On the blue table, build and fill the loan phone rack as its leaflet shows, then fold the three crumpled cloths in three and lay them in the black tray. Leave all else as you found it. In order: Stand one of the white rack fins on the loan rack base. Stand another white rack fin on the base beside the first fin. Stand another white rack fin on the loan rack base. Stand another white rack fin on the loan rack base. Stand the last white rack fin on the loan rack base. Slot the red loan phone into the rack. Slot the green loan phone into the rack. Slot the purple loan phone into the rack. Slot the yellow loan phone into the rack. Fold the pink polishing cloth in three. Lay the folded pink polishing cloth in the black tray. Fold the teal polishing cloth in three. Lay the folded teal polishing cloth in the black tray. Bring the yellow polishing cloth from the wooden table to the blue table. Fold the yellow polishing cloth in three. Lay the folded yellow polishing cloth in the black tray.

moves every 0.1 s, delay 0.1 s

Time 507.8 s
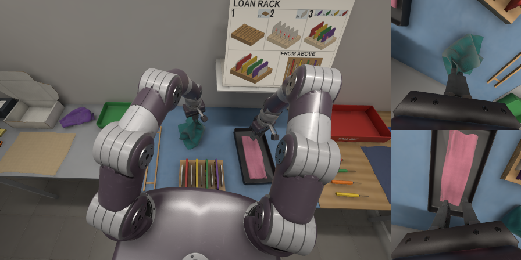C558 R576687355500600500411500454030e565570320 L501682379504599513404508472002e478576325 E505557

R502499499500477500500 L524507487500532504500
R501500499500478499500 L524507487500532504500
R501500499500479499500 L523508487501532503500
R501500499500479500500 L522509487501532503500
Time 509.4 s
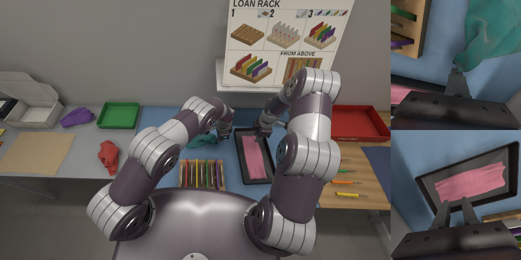C558 R578690356500600500491500400030e567572321 L533706362501600502487498599002e501598322 E505557

L504511497499511501500
L503509498499509500500
L502508498499507500500
L500504498500504500500
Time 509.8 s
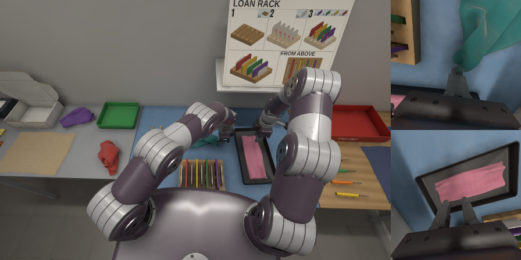C558 R578690356500600500491500400030e567572321 L535711361500600500503500600002e503604322 E505557

hold
L499499499
hold
hold
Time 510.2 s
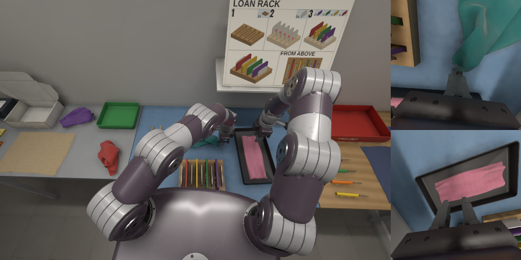C558 R578690356500600500491500400030e567572321 L535712361500600500505500600002e503605322 E505557

hold
hold
L498498500
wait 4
L499503499
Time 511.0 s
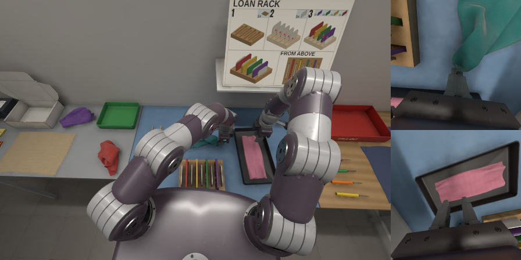C558 R578690356500600500491500400030e567572321 L535712361500600500505500600002e503605322 E505557

L499506499500501500524
L500504499
hold
L499499499
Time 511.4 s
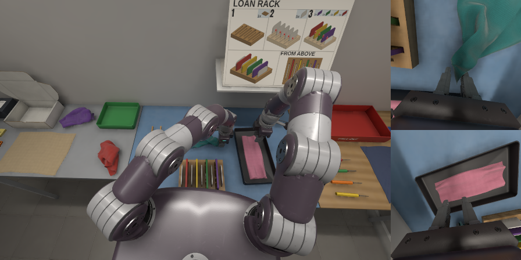C558 R578690356500600500491500400030e567572321 L535714361499600500505500600026e503607322 E505557

hold
hold
L499495499
L499489499
L499482499
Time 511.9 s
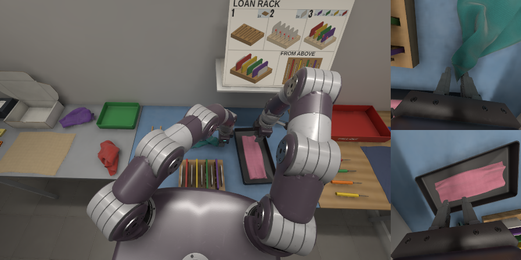C558 R578690356500600500491500400030e567572321 L535713361500600500506500600026e503606322 E505557

L498477499
L492476500
L485477502
R496499500 L477479505
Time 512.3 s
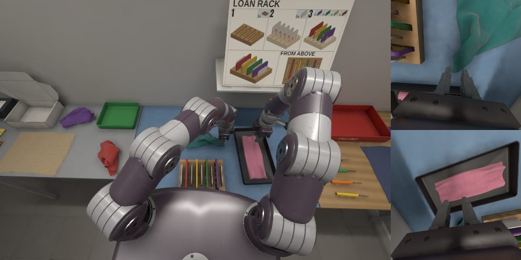C558 R578690356500600500491500400030e567572321 L533703361500600500506500600026e502598322 E505557

R493500500 L471480507
R485502500 L467481508
R478503501 L466483508
R474504501 L465489509
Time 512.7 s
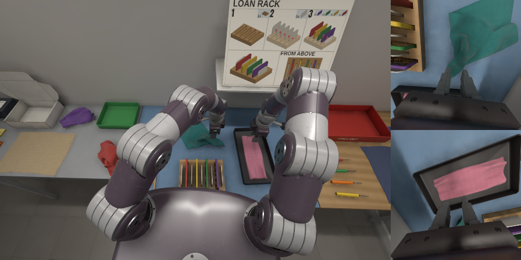C558 R573691356500600500491500400030e565572322 L521695365500600500506500600026e495588323 E505557

R473505501 L464496511500500501503
R473505502 L464502512
R473505502 L464503513
R474507502 L464504512
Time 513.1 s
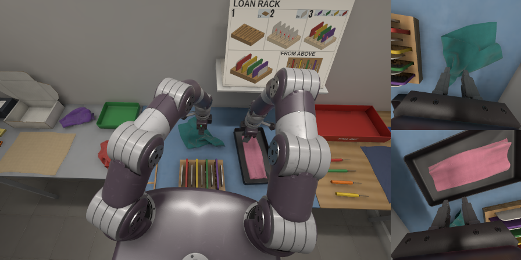C558 R562693357501600500491500400030e558574324 L506694370500600500506500600029e486585327 E505557

R476509502 L465504511
R477510502 L473503509
R477511502 L482501506
R478511502 L491500503
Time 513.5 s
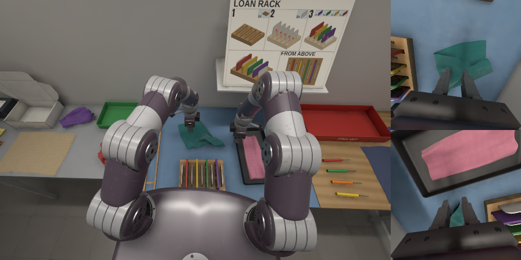C558 R552697359501600500491500400030e551578326 L493696375500600500506500600029e478586330 E505557

R480510502
R484507501 L500499499
R489505500
hold
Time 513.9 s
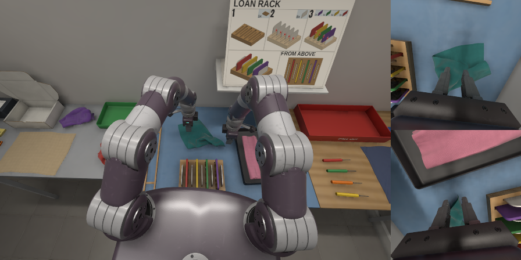C558 R544702360501600500491500400030e545582328 L492696376499600500506500600029e477586331 E505557

hold
R500499499
hold
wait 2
R500503499500501504500
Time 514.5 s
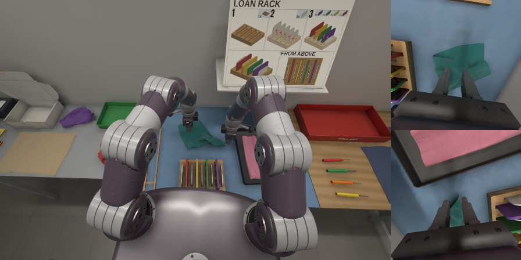C558 R543702360501600500491500400030e544583328 L492696376499600500506500600029e477586331 E505557

R499507499500503509500
R500510498500505513500
R500511499500506515500
R499512500500506516500
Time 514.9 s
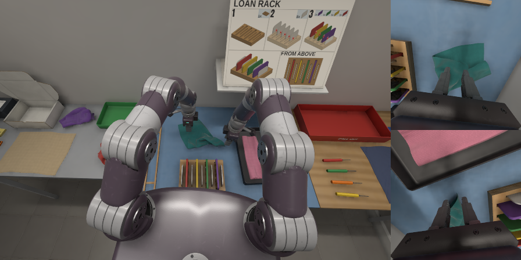C558 R543706360486599500485498401030e549585329 L492696376499600500506500600029e477586331 E505557

R498512500500506515500e521519505 Le500501500
R497512500501504511500e515518505
R496513500501502506500
R495513499500501503500
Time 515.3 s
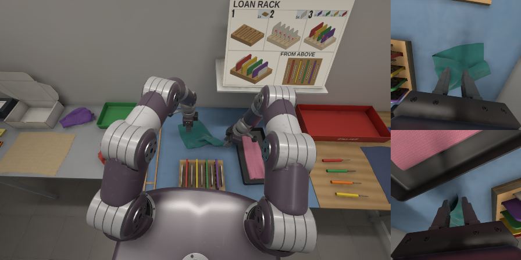C558 R542712360468595502479495402030e557593330 L491696376499600500506500600029e477586331 E505557

R495512499
R495511499
R496508499
R498504500
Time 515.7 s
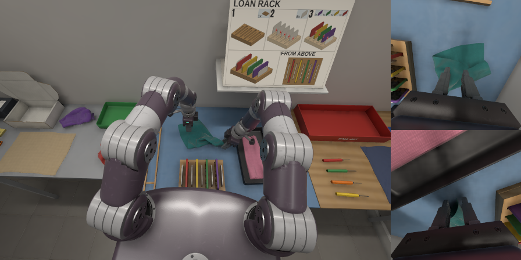C558 R540717360466594502478495403030e557599331 L492696376499600500506500600029e477586330 E505557

hold
hold
hold
R500499497501500500484
R500499496501500500470
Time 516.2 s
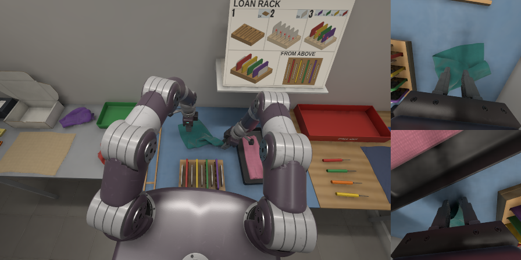C558 R540718360466594502478495403030e556600331 L492696376499600500506500600029e477586331 E505557

R500499496
hold
hold
R499499499
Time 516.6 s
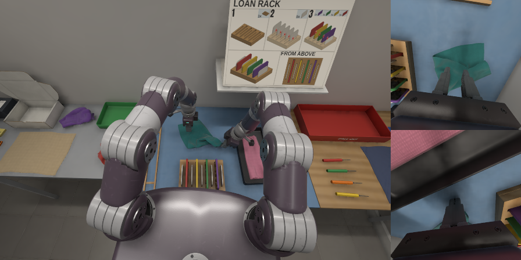C558 R540718359466594503478496402002e556600331 L492696376499600500506500600029e477586331 E505557

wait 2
R499495500501500499500
R499490501501499498500
R498486502502498496500
R497484502503498495500
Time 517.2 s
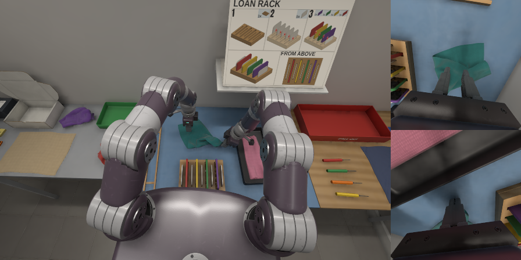C558 R540716360467594504479497402002e556597331 L492696376499600500506500600029e477586330 E505557

R496483503503497495500
R496483504503497495500
R496482505504498494500
R495482505504498494500
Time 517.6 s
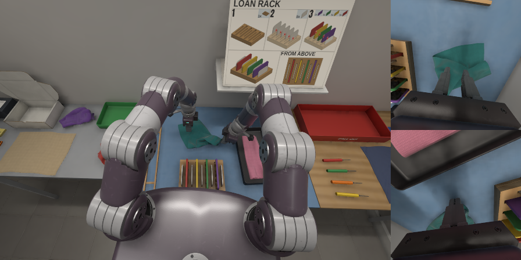C558 R538709362475596507483503402002e552590329 L492696376499600500506500600029e477586331 E505557

R494482505503497493500
R495482506503497493500
R495482506504498493500
R495483505504498493500
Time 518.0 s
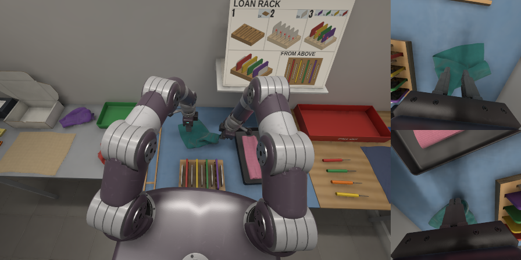C558 R537702365484598511487509401002e546582328 L492696376499600500506500600029e477586331 E505557

R495486504503498494500
R496490503502499496500
R499494501
hold
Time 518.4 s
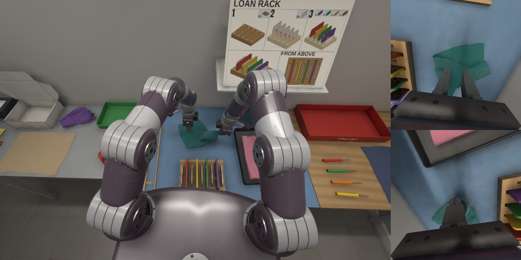C558 R535696367493598516490515402002e542577326 L492696376499600500506500600029e477586331 E505557

hold
R500499499
hold
R499498499
R498494499500499499500 L500500501
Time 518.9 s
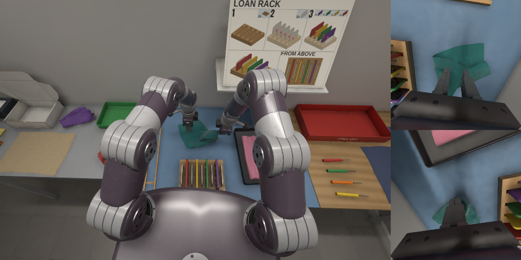C558 R535695367493598516490515402002e541576326 L492696376499600500506500600029e477586331 E505557

R497489498 L501501504501501499500
R496484497501500499500 L501502506502502499500
R495482496 L502503508503502500500
R494481496500500498500 L502503509503502500500
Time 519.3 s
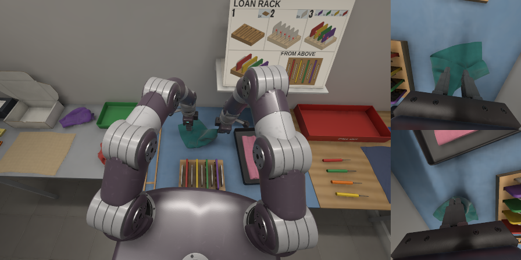C558 R533690367494598517491516402002e540573324 L492697378500600502507498600029e477587331 E505557

R494480497500500498500 L502503509502502499500
R494480497 L502503509502502499500
R494481497501500499500 L502503508503502500500
R495484497 L502502506502502500500
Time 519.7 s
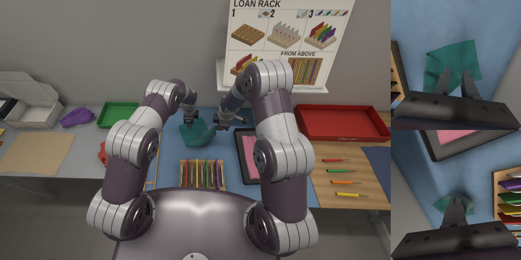C558 R531682366496598517491517402002e538566320 L493699382501600505510495599029e477591332 E505557

R496488497500500499500 L501501504
L500500502501501499500
R500498499
L500499499501500500500
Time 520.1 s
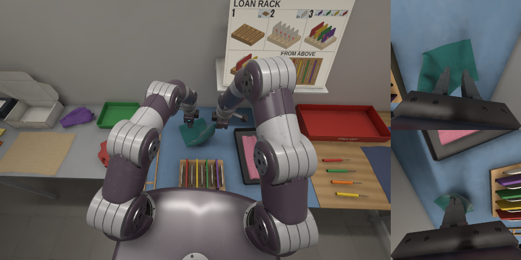C558 R529678365497599517491517402002e537562318 L494700384502600507512493599029e477592333 E505557

L500499499
R500499499
hold
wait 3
R500503500500500502500 L501499498
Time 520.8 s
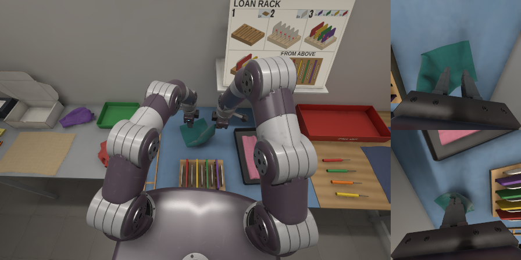C558 R530678365497599517491517402002e537562318 L494700384502600507512493599029e477592333 E505557

R501508501500500504500
R503513502500500505500
R503515503501501507500
R504516504501501507500
